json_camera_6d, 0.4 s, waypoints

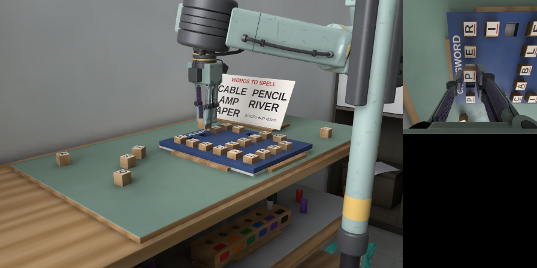R 10 -48 1121, 1 96 26, 71 18 -68, 25. Base. Camera 335, -1 -96 -27
{"arm": {"position": [0.010, -0.048, 1.121], "rotation": [0.703, -0.194, 0.684, 0.711, 0.180, -0.680], "gripper": 0.025}, "base": [0.000, 0.000, 0.000]}

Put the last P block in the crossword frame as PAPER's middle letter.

{"arm": {"position": [0.010, -0.033, 1.124], "rotation": [0.695, -0.193, 0.692, 0.719, 0.176, -0.673], "gripper": 0.016}, "base": [0.000, 0.000, 0.000]}
